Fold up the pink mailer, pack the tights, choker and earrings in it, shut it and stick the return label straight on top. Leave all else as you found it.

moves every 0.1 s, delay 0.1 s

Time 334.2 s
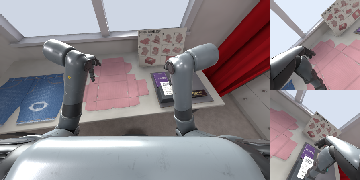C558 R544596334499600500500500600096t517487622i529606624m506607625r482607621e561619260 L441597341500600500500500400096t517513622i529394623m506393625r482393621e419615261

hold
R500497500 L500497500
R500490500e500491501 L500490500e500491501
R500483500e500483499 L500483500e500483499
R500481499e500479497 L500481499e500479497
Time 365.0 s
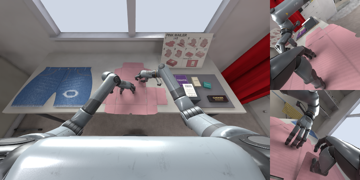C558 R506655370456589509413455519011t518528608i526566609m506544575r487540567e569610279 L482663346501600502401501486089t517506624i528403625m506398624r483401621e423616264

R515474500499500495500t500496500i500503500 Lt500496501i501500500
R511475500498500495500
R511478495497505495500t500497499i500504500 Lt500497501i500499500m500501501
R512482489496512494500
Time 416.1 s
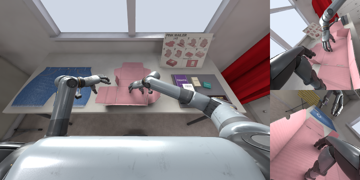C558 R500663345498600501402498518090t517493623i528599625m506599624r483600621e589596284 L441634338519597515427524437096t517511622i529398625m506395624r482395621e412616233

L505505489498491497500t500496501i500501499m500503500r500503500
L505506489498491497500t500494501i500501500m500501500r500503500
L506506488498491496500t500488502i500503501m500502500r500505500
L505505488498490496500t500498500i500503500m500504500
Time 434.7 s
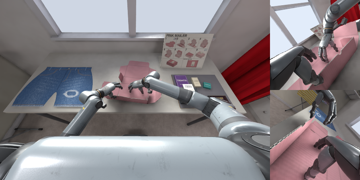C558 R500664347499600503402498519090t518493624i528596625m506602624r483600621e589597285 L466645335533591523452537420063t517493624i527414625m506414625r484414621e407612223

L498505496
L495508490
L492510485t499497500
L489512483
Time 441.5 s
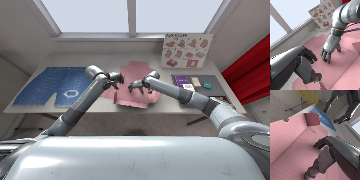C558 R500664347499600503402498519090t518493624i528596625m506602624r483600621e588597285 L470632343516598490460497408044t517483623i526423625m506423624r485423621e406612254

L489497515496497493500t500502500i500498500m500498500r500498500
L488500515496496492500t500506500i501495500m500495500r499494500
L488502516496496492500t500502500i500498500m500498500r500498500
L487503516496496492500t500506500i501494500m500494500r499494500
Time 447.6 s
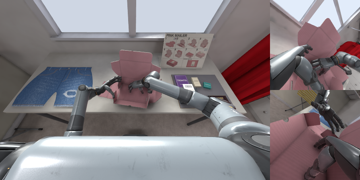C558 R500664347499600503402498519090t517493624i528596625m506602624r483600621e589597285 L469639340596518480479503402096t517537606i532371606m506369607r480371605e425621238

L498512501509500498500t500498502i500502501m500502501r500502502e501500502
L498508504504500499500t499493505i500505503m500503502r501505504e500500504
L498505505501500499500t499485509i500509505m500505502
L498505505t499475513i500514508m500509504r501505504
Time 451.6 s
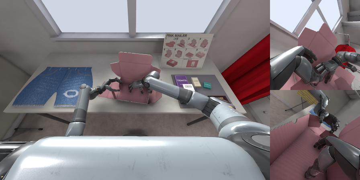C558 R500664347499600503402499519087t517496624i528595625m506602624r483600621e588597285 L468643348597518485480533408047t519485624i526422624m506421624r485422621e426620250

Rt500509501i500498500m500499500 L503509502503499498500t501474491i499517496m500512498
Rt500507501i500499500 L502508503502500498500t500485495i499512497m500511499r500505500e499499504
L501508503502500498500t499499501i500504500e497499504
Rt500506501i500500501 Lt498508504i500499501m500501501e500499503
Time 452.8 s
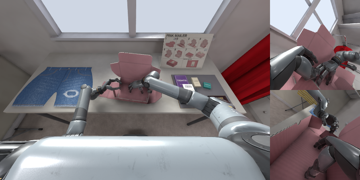C558 R500664347499600502402499519087t517495624i528596625m506602624r483600621e588597285 L469644349598517487480541411020t519469622i525433624m506431624r485428621e426620252

Rt500504501
L502510500t498505500i500499500
hold
Rt500505500i500499500 L502511500
Rt500506501m500499501
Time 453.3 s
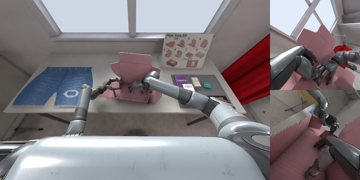C558 R500664347499600503402499519087t517495624i528596625m506601624r483600621e588597285 L469644349597518486480542411024t520471623i526431624m506430624r485428621e426620252

Rt500507501 Lt497505500
Rt500506501
Rt500504501i500501500m500500501
Rt500503500
Rt500502500i500502500m500501500 L502511500499499498500
L502512499501499498500
L502512499503499497500
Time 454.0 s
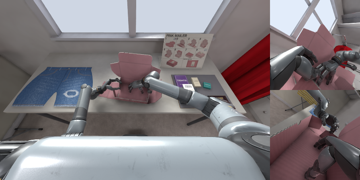C558 R500664347499600503402499519088t517495623i528597625m506601624r483600621e588597285 L469644349597518486480542412024t520471623i526430624m506430624r485428621e426620253

Rt500502501 L502513499503499497500e502501502
L503513498502499497500e501501501
Rt500501501
Rt500502500 L503513498500498497500
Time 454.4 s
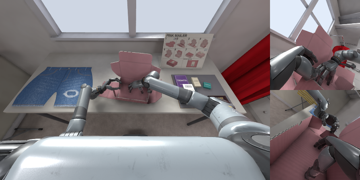C558 R500664347499600503402499519088t517495624i528597625m506601624r483600621e588597285 L469644349597519486479547414023t520470623i526430624m506430624r485428621e425619254

Rt500504501i500499500m500500501
Rt500508501i500497500m500499501
hold
Rt500507501i500498500 L503511497
Rt500506501i500499501m500500501
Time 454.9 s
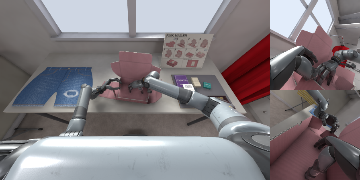C558 R500664347499600503402499519088t517495624i528596625m506601624r483600621e588597285 L468644349597519487479547414023t520470623i526430624m506430624r485428621e425619254

Rt500504501i500500501 L503511498
Rt500503501i500501500 L503510498
Rt500504501i500500499
Rt500508501i500498500m500499501
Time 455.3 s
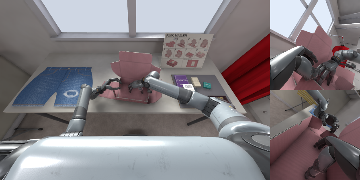C558 R500664347499600503402499519087t517495624i528596626m506601624r483600621e588597285 L468644349597519487479547414023t520470623i526430624m506430624r485428621e425619254

Rt500510502i500497501m500498501
Rt500509502i500498501m500499501
Rt500507501
Rt500509501i500497500
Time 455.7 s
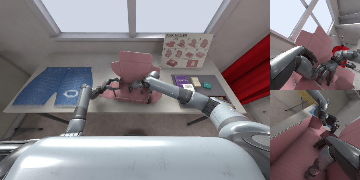C558 R500664347499600503402498519087t517495624i528596626m506601624r483600621e588597285 L468644349597518487479547414023t520470623i526430624m506430624r485428621e425619254

Rt500515502i500494501m500497501 L503511498500498498500t497500500i500504500m500503500r500504500
Rt500514502 L503511498502499498500t497495498i499507499m500505499
Rt500512502i500496501 L503511498503499499500t498485496i499513498m500509499r501506499
Rt500511501m500498500 L503511499505498499500t500480492i499516496m500510498
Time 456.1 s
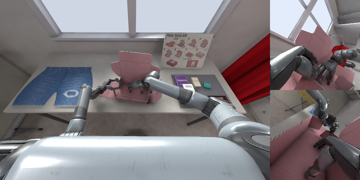C558 R500664347499600503402499519087t517496624i528596626m506602624r483600621e588597285 L469644349597520487479549416012t520463621i525436624m506434624r485429622e425619254

L503510499506498500500t500484493i499514496m500509498r501507499
L502509500505499500500t499493497i499508497m500505499
Rt500510502i500497500m500498501 L502509500505499500500t499498500i499508498r500503499
Rt500508502i500498500 L502509500505499501500t499502501i499506499m500500501r500503499
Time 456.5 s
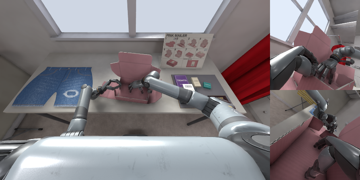C558 R500664347499600502402499519087t517495624i528596626m506602624r483600621e588596285 L469645349597523490478556420000t519451618i525442623m506444622r486433621e426620254

Rt500507501i500499500m500499501 L501509499506499501500t499499500i499509498m500502501
Rt500506501 L501509499506499501500t499500500i499508498r500501500
L502509499505500501500t500494497i499513496m500504499r500502500
L502510499505500501500t500495498i499512496m500504499
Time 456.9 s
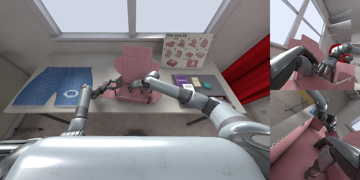C558 R500664347499600503402499519087t517495624i528596625m506601624r483600621e588596285 L469646349596527492476563426000t519451619i525442624m506445623r486434620e427619255

Rt500506501 L502510499505499501500t501488494i499517494m500506498r500503499
Rt500505501 L502509499505499500500t502484491i498520492m500507497r500503499
L502509499503499500500t502483490i498521491m500507497r500503499
L501508499501499499500t503483490i498521491m500507497r500502500
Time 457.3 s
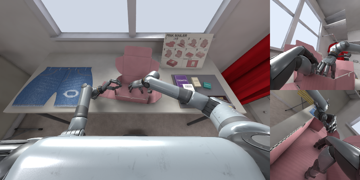C558 R500664347499600503402499519087t517495624i528596625m506601624r483600621e588597285 L469646349595531494473568432000t518449619i524443625m506447623r486438620e427619256

Ri500501500 L501508499i498521491m500507497
Rt500505501 Lt503483490r500501500
Li498522491m500508497r500502500
hold
Rt500506501i500499500 L500502502500500500500t503482490
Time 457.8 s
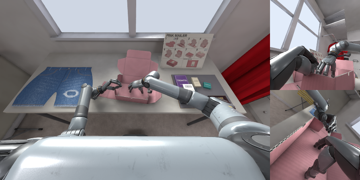C558 R500664347499600503402499519087t517495624i528596626m506601624r483600621e588597285 L469647349595531494473569432000t517449619i524443625m506448623r486440620e427619256

Li498522490m500508496r500502500
Lt503481488
Lt503481488i498521491m500507497
Lt503482488i498520491r500502500
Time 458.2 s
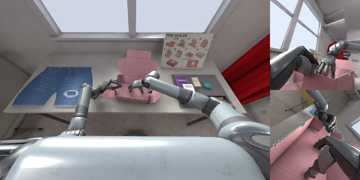C558 R500664347499600503402499519087t517495624i528596625m506601624r483600621e589597285 L469646349595532494472569433000t517450619i524444625m506449623r486442620e427619256

Lt502486491i499517493m500505498r500501500
Rt500505501i501500500 L500505503t501493495i499512496m500503499
Rt500504501 L500506503t499501498i499507498m500501500r500499501
Lt498508501i500503500m500498501r500498501
Rm500500501 Lt498509501i500501500m500497501
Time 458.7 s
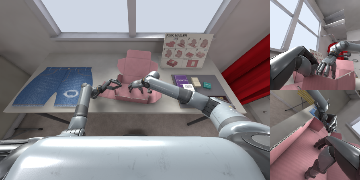C558 R500664347499600503402499519087t517495624i528596625m506601624r483600621e588597285 L469646349595532494472569433000t517452619i524444626m506450624r486443620e427619257

Li500501500
Rt500505501 L501507500499499499500m500498501
Lt498507502
Rt500506501i500499500
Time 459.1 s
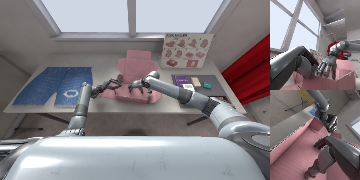C558 R500664347499600503402498519087t517495624i528596625m506601624r483600621e588597285 L469646350594532493472568433000t517454618i524444626m506447625r486441621e426619257

Li500502499
L504506499
Rt500505501 L507505499t499506502e501501495
Ri500501500 L510503498m500501500e500502494
Rt500504501 L512500497t499505502i500502500
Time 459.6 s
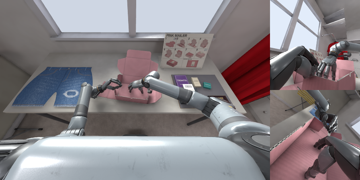C558 R500664347499600503402498519087t517495624i528596625m506601624r483600621e588597285 L470646350594532493472568433000t516455619i524445626m506447625r486441621e426619257

L510495498t499505502i500501500m500500499
L505487499t499508502i500498500m500497500
Rt500506501i500499500 L501482501499499499500t499511502i501490502m500492501r500497500
Rt500507501i500498500 L500482502498500499500t500512501i501489500m500490500r500495500
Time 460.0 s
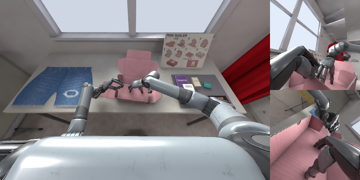C558 R500664347499600503402498519088t517495624i528597625m506601624r483600621e589596285 L473642348595532494473568432000t516460621i524445626m506447624r486441621e426620253

L500486504497500500500t500507501m500493500r500497500
L500490506495500500500t500508501i501493499m500492500r499494500
Rt500505501i500500501 L499493507494500500500t501503501i500497499m500496500r500496500
Rt500504500i500501500 L499496508493500500500t501507501i501494500m500492500r499492500
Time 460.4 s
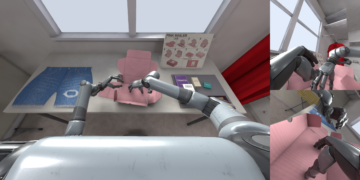C558 R500664347499600503402499519087t517495624i528596625m506601624r483600621e589596285 L473635348595531492473565429019t515471623i525434626m506436625r486437621e425620251

Rt500503501 L499497508493500501500t501504500i500497499m500496499r500496500
Rt500506501i500499500 L499498508493500501500t500508500i501492500m500492500r499492500
Rt500505501i500499500 L500498508493500501500t500502500i500498499m500497500r500497500
Ri501500500 L500498507492500501500t500507500i501494499m500493500r499493500
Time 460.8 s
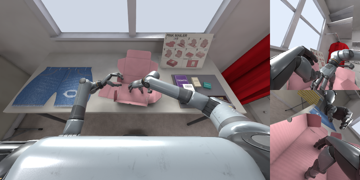C558 R500664347499600503402498519087t517495624i528596625m506601624r483600621e589596285 L473632351594532489472557423033t516478623i526428625m506429624r485429621e423619252

L499498508492500500500t501503501i500497500m500496500r500497500
Rt500504501 L499498508493500500500t501508500i501492500m500492500r499492500
Ri500501500 L499499508493500501500t500503500i500497500m500497500r500497500
Rt500503501 L500498508492500501500t500508500i501493500m500493500r499492500
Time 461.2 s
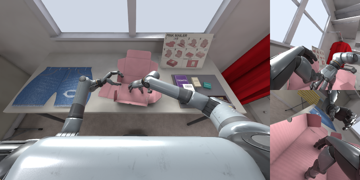C558 R500664347499600503402498519088t517495624i528596625m506601624r483600621e589596285 L472631353594531485472548417045t517484624i526422625m506422625r485422621e421618253

L500498508492500501500t500503500i500497500m500497500r500497500
Rt500505501i500499500 L499498508493500501500t500508500i501493500m500493500r499493500
Rt500507501i500498500 L499498508493500501500t500503500i500497500m500497500r500498500
Rt500509501i500497500m500499500 L500498508493500501500t500508500i501493500m500493500r499493500
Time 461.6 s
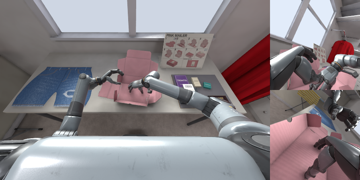C558 R500664347499600503402498519088t517495624i528596625m506601624r483600621e589597285 L472629355594530482471538412058t517490624i527416625m506416625r484416621e419617255

L500499508493500501500t500503500i500497500m500497500r500497500
Rt500507501i500499500 L499499508492500501500t500508500i501493500m500492500r499492500
Rt500505501i500500501m500500501 L499498508492500501500t500504500i500496500m500496500r500496500
Rt500504501 L500498508493500500500t500508500i501492500m500492500r499492500
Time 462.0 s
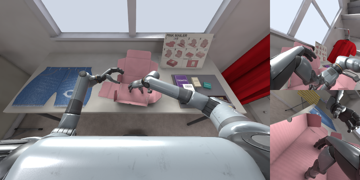C558 R500664347499600502402499519088t517495624i528596625m506601624r483600621e588596285 L472628357593530479470528409071t517497624i528410625m506409625r483409621e417616258

Rt500503501i500501500 L500498508493500500500t500503500i500496500m500496500r500496500
Rt500504501 L499499508492500501500t500507500i501492500m500492500r499492500
Rt500508501i500499500m500499501 L499498508492500501500t500504500i500496500m500496500r500496500
Ri500498500 L499498507493500501500t501508498i501493499m500492500r499493500
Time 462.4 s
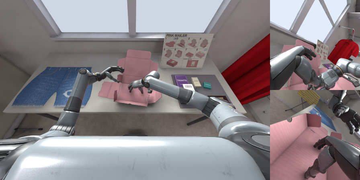C558 R500664347499600502402499519087t517495624i528596626m506601624r483600621e588596285 L471626360593528475470517406087t516505624i528401625m506402625r483402621e415614260

L499499507493500501500t501504499i500497499m500495500
Rt500507501i500499500 L500499508493500501500t500508497i501492497m500491498r499491498
Rt500506501 L500498508493500501500t500503499i500498499m500497499r500497500
Rt500504501i500501500m500500501 L499498508492500501500t500507497i501494497m500494497r499494497
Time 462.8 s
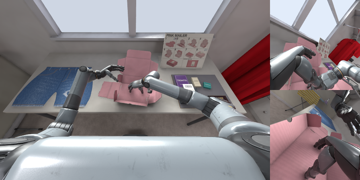C558 R500664347499600503402499519087t517495624i528596625m506601624r483600621e589596285 L471624362592526472470507405096t517513622i529394623m506393624r482393621e413612263

Rt500503501 L499499508492500501500r500497498
L499499509493500501500t500509496i501491495m500491495r499492495
L500498508493500500500t500502499i500498499m500498499r500498499
Rt500504501 L500498508492500500500t500505497i501495496m500495496r499494496
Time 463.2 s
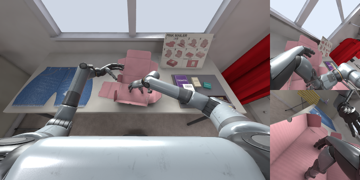C558 R500664347499600503402498519088t517495624i528597625m506601624r483600621e589596285 L471623364592525470470495405096t517520619i530388620m506386621r481387618e412610267

Rt500506501i500499500 L500499507493500501500t500508495i501492494m500492494r499492494
L499499507494500501500t500513490i501487490m500487490r499488491
Rt500507501i500499500 L499500506496500501500t500512490i502487490m500489492
L500501504m500492493r499492493
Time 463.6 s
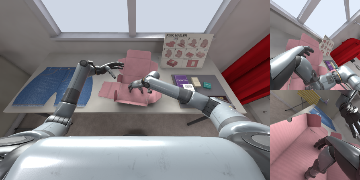C558 R500664347499600503402498519088t517495624i528596625m506601624r483600621e589596285 L470621366592522467470486406096t517530613i531378613m506377614r480378611e411609270

Rt500505501
Lm500498498
Rt500504501i500501500
Rt500503501 L501506502
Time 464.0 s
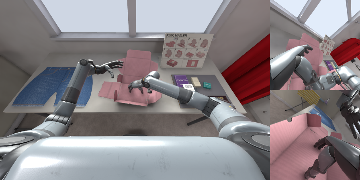C558 R500664347499600503402498519088t517495624i528596625m506601624r483600621e589596285 L470621367592522467470484406096t517536607i532370607m506369607r480370604e411608270

Rm500501500 L503514502
Rt500504500 L505522502499499499500
Rt500507501i500498501m500500501 L506527501
Rt500508501 L506527501500499499500
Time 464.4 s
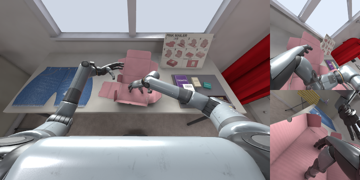C558 R500664347499600503402499519088t517495624i528597625m506601624r483600621e589597285 L471626367592521467470484406096t517537607i532370607m506369607r480370604e412609270

Rt500507501i500498500 L505524501
Rt500506501 L503516502499499500500
Rt500507502 L501508502
Rt500506501
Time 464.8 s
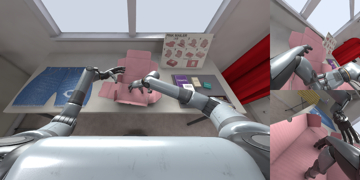C558 R500664347499600503402499519088t517495624i528596625m506601624r483600621e588596285 L473635366593520468471484406096t517537607i532370607m506369607r480370604e416611270

Rt500505501i500500501
hold
L499502499500500500500
Rt500508501i500498499 L498503494e494501491
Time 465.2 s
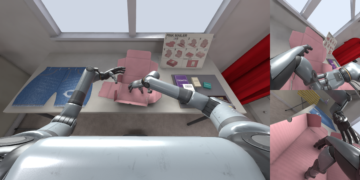C558 R500664347499600503402498519088t517495624i528596626m506601624r483600621e589596285 L473636366593520469471484405096t517537607i532370607m506369607r480370604e416611270

Rt500511502i500496500m500498501 L498503488500500499500
Rt500512502 L497501483501500498500
Rt500510502i500497501 L497499482501500498500
Rt500508501i500498500m500499500 L496499481501500498500
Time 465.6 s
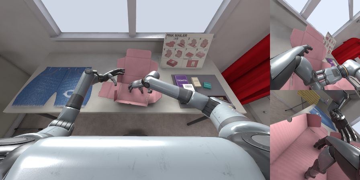C558 R500664347499600503402498519087t517495624i528596626m506601624r483600621e589596285 L472636360593520469471486405096t517537607i532370607m506369607r479369604e413612263

L496500481501500497500
L496502481502500497500
Rt500507501i500499500m500499501 L496504481502500497500
Rt500505501m500500501 L497506481502500497500
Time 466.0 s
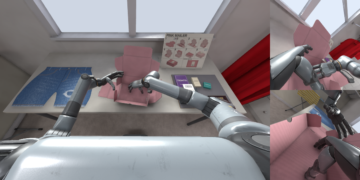C558 R500664347499600502402499519088t517495624i528596625m506601624r483600621e588596285 L471635351594518470471491405096t517537607i532370607m506369607r479369603e412615254

Rt500504501i500501500 L497508482502500498500
Rt500503501 L497509484503500498500
Rt500502501m500501501 L497511487505500497500r500501501
Ri500501500 L498512490509499496500
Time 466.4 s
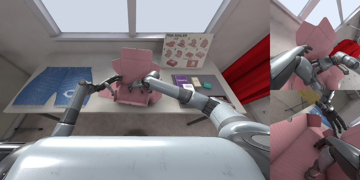C558 R500664347499600503402499519088t517495624i528597625m506601624r483600621e588596285 L469637343594516471471497404096t517537607i532370607m506369607r479369603e412616245

Rt500502500 L499512495509498497500i500502501r500504503
Rt500505500i500499500m500500501 L500510500507498498500t500495504i500505503m500502501
Rt500509501i500496501m500499501 L499506504505499498500t500489508i500508505m500504502r501506505
Ri500497501 L499503506503499499500t499481511i500511506m500507503
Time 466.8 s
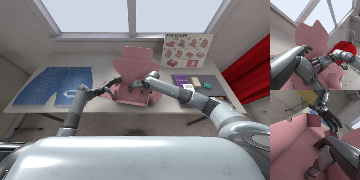C558 R500664347499600503402499519088t517494624i528597625m506601624r483600621e589597285 L469641339596516475473511404096t517536607i532372608m506369608r480372606e417618242

Rt500507501i500499500m500500501 L500502506t500499500i500499500m500501501r500500501
Rt500505501 L500502506500498500500t500502501i500500502m500502504r500504504
Rt500504501i500500499 L500502506t501503500i499504505m500506507r500505504
Rt500503501i500501500m500501501 L500502506500499499500i500503503m500510508r501506504
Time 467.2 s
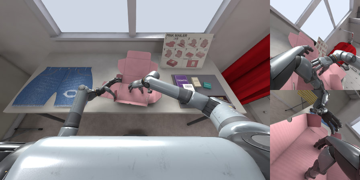C558 R500664347499600503402499519088t517494623i528596625m506601624r483600621e589596285 L468642341596515477475514404096t516527614i531376611m506373610r480375609e418618243

L500501506501498499500t500497501i499506504m500511508r501506504
Rt500502500 L500501506i499506504m500505504r501505503
L500502505500499500500t500492503m500505503r500505503
Rt500504501 L500502505500499500500t500492504i499505503m500505503r500504503
